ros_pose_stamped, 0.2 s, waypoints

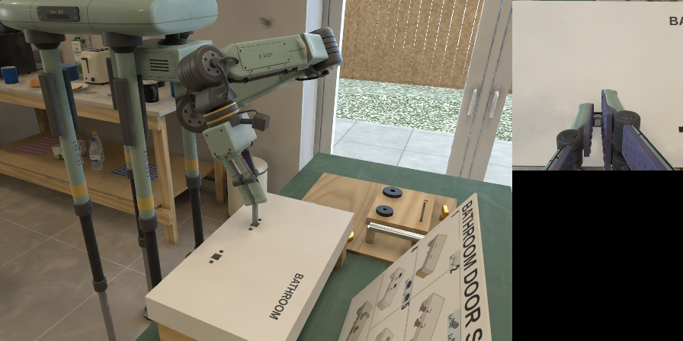R 504 -344 183, 41 -6 -91, -15 -99 0, 7. Base. Camera 710 -949 529, -29 86 -42, 95 32 -1
pose: {position: {x: 0.5037, y: -0.3438, z: 0.1828}, orientation: {x: 0.974, y: -0.072, z: 0.213, w: 0.014}}
gripper: {position: 0.0067}
base: {forward: 0.0000, left: 0.0000, turn_left: 0.000}

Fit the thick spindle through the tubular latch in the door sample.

pose: {position: {x: 0.5037, y: -0.3438, z: 0.1728}, orientation: {x: 0.974, y: -0.072, z: 0.214, w: 0.020}}
gripper: {position: 0.0000}
base: {forward: 0.0002, left: 0.0004, turn_left: 0.000}
